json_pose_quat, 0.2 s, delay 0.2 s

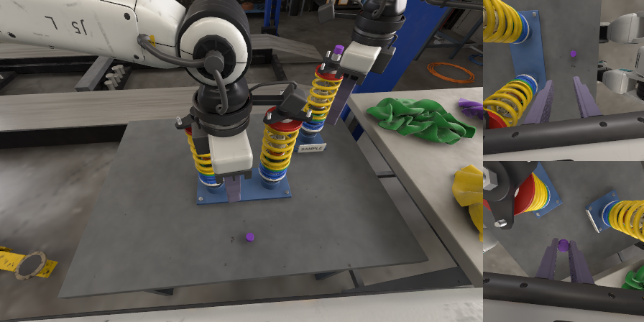R 503 -248 983, 1 0 -100, 79 -61 1, 21. L 342 3 952, 1 -1 -100, -99 -12 -1, 39. Base. Head -3 52. Camera 145 -4 1283, 61 -4 -79, -6 -100 0
{"right": {"position": [0.503, -0.248, 0.983], "rotation": [0.004, 0.897, 0.442, 0.004], "gripper": 0.021}, "left": {"position": [0.342, 0.003, 0.952], "rotation": [0.003, 0.749, -0.663, 0.008], "gripper": 0.039}, "base": [0.000, 0.000, 0.000], "head": [-0.061, 0.909]}

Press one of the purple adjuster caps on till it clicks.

{"right": {"position": [0.494, -0.200, 1.064], "rotation": [0.002, 0.899, 0.438, 0.000], "gripper": 0.011}, "left": {"position": [0.316, -0.023, 0.864], "rotation": [0.000, 0.749, -0.663, 0.004]}}
